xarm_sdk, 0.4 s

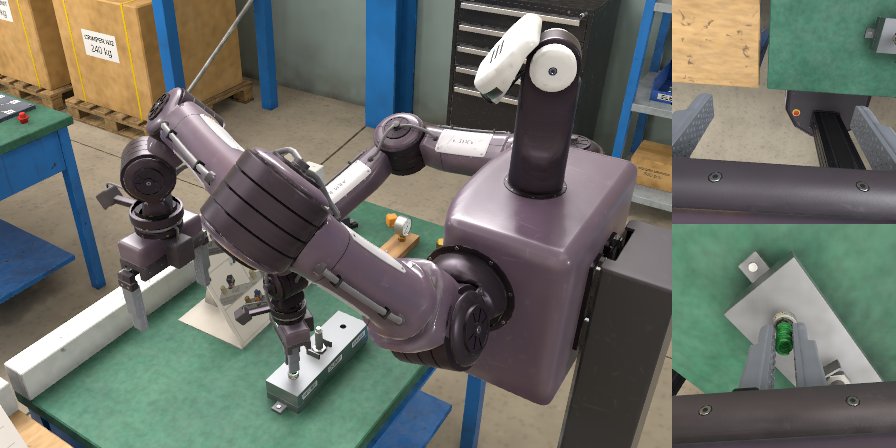R 472 37 90, 0 0 -100, 85 -53 0, 13. L 449 310 445, 0 0 -100, 0 -100 0, 110. Base. Camera -197 805 1064, 49 -68 -54, -82 -57 -2
right.set_servo_cartesian([471.5, 36.5, 90.3, -180.0, 0.1, 57.8])
right.set_gripper_position(101)
left.set_servo_cartesian([448.9, 310.1, 444.5, 180.0, 0.1, 0.0])
left.set_gripper_position(850)
base.move(0.0, 0.0, 0.0)

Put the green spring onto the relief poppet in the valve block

right.set_servo_cartesian([472.4, 36.1, 82.7, -180.0, 0.0, 57.8])
right.set_gripper_position(68)
left.set_servo_cartesian([448.8, 309.9, 444.6, 180.0, 0.1, 0.0])
